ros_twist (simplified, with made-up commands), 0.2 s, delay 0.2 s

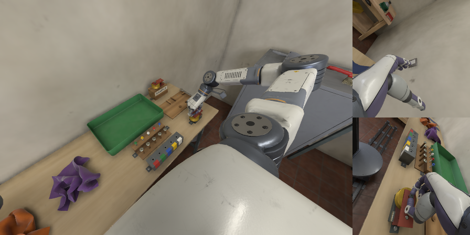R 337 -470 55, -1 -1 -100, 21 98 -1, 1, tips 18 35 106, 18 58 108, 7 44 63, -10 41 57, -22 41 51. L 468 480 592, 98 19 9, 16 -94 29, 96, tips 15 12 123, 21 -106 124, 4 -106 125, -13 -107 122, -28 -104 102. Base. Head -47 51. Camera 102 -56 594, 43 -47 -77, -73 -68 0

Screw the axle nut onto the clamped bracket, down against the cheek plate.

right_twist: {linear: {x: -0.006, y: -0.002, z: -0.002}, angular: {x: 0.02, y: -0.02, z: -1.46}}
right_gripper: {position: 0.000}
right_thumb: {thumb_x: 0.000, thumb_y: 0.000, thumb_z: 0.000}
right_index: {index_x: 0.000, index_y: 0.000, index_z: 0.000}
right_middle: {middle_x: 0.000, middle_y: 0.000, middle_z: 0.000}
right_ring: {ring_x: 0.000, ring_y: 0.000, ring_z: 0.000}
right_little: {little_x: 0.000, little_y: 0.000, little_z: 0.000}
left_twist: {linear: {x: 0.000, y: 0.000, z: 0.000}, angular: {x: 0.00, y: 0.00, z: 0.00}}
left_gripper: {position: 0.096}
left_thumb: {thumb_x: 0.000, thumb_y: 0.000, thumb_z: 0.000}
left_index: {index_x: 0.000, index_y: 0.000, index_z: 0.000}
left_middle: {middle_x: 0.000, middle_y: 0.000, middle_z: 0.000}
left_ring: {ring_x: 0.000, ring_y: 0.000, ring_z: 0.000}
left_little: {little_x: 0.000, little_y: 0.000, little_z: 0.000}
cmd_vel: {linear: {x: 0.000, y: 0.000}, angular: {z: 0.00}}
head: {pan: 0.00, tilt: 0.00}
